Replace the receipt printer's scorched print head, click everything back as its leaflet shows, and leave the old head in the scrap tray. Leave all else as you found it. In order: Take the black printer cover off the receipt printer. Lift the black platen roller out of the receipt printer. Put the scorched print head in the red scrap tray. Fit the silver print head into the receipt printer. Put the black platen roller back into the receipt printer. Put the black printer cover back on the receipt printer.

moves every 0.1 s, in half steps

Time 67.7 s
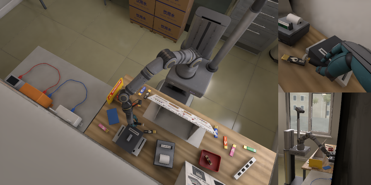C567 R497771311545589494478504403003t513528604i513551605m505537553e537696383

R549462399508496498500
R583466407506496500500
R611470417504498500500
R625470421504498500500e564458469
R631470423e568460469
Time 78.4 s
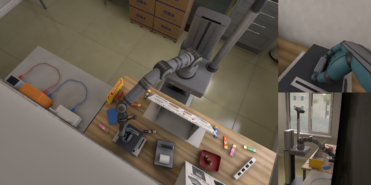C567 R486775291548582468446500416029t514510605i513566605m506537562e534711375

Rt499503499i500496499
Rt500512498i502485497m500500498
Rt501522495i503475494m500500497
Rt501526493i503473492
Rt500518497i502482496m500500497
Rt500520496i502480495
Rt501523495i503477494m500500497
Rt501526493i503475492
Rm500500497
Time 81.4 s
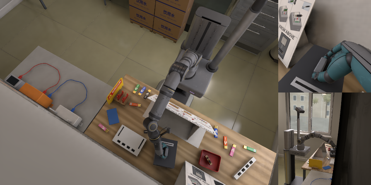C567 R540760268556582490481500402025t514512605i512562605m506538553e552698365

R502546500
hold
hold
hold
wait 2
R500500500498498498500
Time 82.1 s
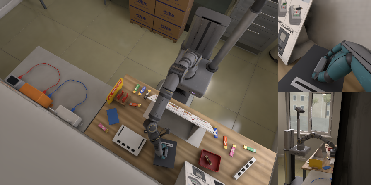C567 R540765268556582490481500402025t514512605i512562605m506538553e551700364

R502502500496496498500
R502504500496494496500
R502508500
R500510500t501526494
R500514500
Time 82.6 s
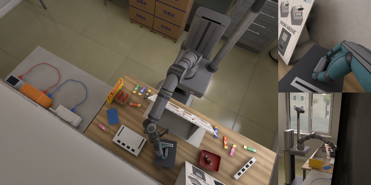C567 R541766268558581490484499401025t514512605i512562605m506538553e550702364

R498514502
R498514502
R500514502
R500516502
R500520502
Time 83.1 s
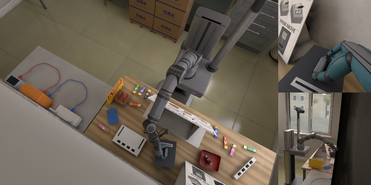C567 R541767268558581489484498401025t514512605i512562605m506538553e550703364

R500526500
R500528500
hold
hold
R502524502
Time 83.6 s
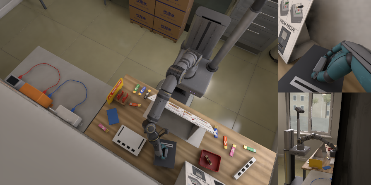C567 R540768268558581489485498401025t515512605i513563605m506538553e549704363

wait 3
R502512502
R502502502t499520496i502481495
R502500500t500507499i501493499
Rt500499500i500501500
Rt500498500i500501500
Rt501498500i500501500
Rt501498500i500502500
Rt501497500i500503500
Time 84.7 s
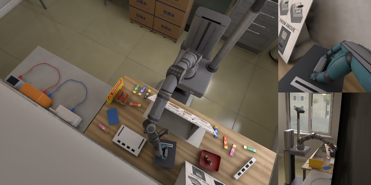C567 R541768268558581490484499401029t516509604i513565605m506538553e550703364

Rt500498500i500503500
Ri500503500
hold
R500496502t500497500i500505500m500500501
R500476502t498493500i500512500m500499505
R498452502t498499500i500507500
R494420512t498496500i500506500m500500505
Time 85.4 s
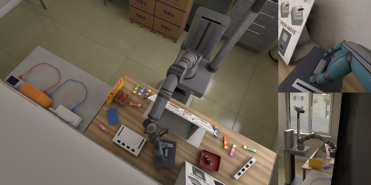C567 R541764268558581490484499401040t514504605i513576605m506537557e550702364

R488400524t499492500i500507500m500500505
R478388544t499486499i500512499
R469388562t499488499i500510499m500499503
R465396570i500506499
R465406572500500500500
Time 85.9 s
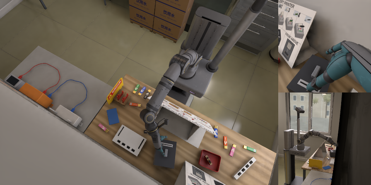C567 R536744278558581489484498401059t513490603i512589604m506536562e552691372

R471426560
R477444548
R486466530
R492482516
hold
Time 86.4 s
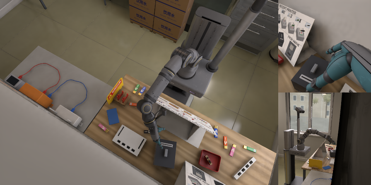C567 R533735285558581489484498401060t513490603i512589604m506536562e553685378

hold
hold
hold
hold
hold
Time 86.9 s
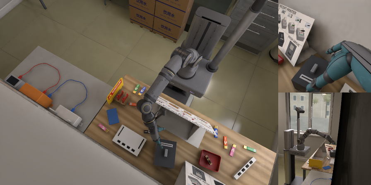C567 R533735285558581489484499401060t513490603i512589604m506536562e553685378

hold
hold
hold
hold
hold
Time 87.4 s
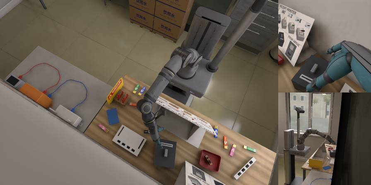C567 R533735285558581489484499401060t513490603i512589604m506536562e553685378

done
